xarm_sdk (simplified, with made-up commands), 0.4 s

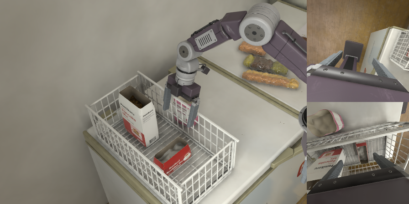R 278 -599 204, 28 0 -96, -2 100 0, 110. L 276 -54 324, 0 0 -100, 0 -100 0, 110. Camera 865 88 1189, -41 -58 -71, -75 66 -10
right.set_servo_cartesian([277.7, -598.6, 204.0, -179.7, 16.5, -178.8])
right.set_gripper_position(850)
left.set_servo_cartesian([276.5, -53.9, 323.7, -179.9, 0.1, 0.1])
left.set_gripper_position(850)

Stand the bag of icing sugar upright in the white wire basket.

right.set_servo_cartesian([204.6, -648.8, 239.3, -180.2, 13.6, -178.0])
left.set_servo_cartesian([276.1, -53.9, 323.8, -180.0, 0.0, 0.1])
